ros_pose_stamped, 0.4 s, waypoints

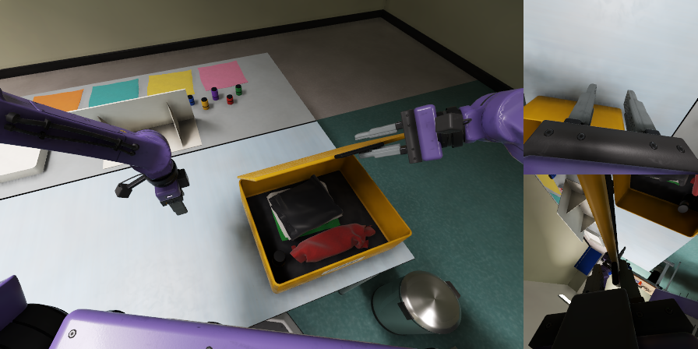R 469 -170 430, 13 83 -54, -68 -32 -66, 28. L 405 260 227, 0 0 -100, 90 43 0, 46. Base. Head 6 54. Camera 122 7 784, 58 6 -81, 10 -100 0
right_pose: {position: {x: 0.4692, y: -0.1702, z: 0.4301}, orientation: {x: -0.804, y: 0.351, z: 0.121, w: 0.464}}
right_gripper: {position: 0.0278}
left_pose: {position: {x: 0.4049, y: 0.2600, z: 0.2270}, orientation: {x: 0.533, y: 0.846, z: 0.000, w: 0.001}}
left_gripper: {position: 0.0457}
base: {forward: 0.0000, left: 0.0000, turn_left: 0.000}
head: {pan: 0.100, tilt: 0.950}

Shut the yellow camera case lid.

right_pose: {position: {x: 0.4354, y: -0.1874, z: 0.4009}, orientation: {x: -0.797, y: 0.324, z: 0.134, w: 0.491}}
right_gripper: {position: 0.0248}
left_pose: {position: {x: 0.4049, y: 0.2602, z: 0.2269}, orientation: {x: 0.533, y: 0.846, z: 0.000, w: 0.001}}
